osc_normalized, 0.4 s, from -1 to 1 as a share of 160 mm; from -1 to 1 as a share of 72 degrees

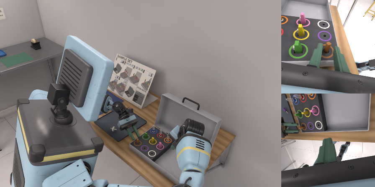R 505 -175 216, -2 45 -89, 28 -85 -44, 0. L 452 97 76, 5 -89 -46, -100 -5 0, 26. Base. Camera -18 -733 1022, 43 71 -56, 86 -52 0

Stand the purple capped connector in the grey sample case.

[0.000, 0.000, 0.000, 0.000, 0.000, 0.000, 1.00, 0.185, 0.459, 0.122, 0.084, -0.022, -0.196, 0.53, 0.000, 0.000, 0.000]
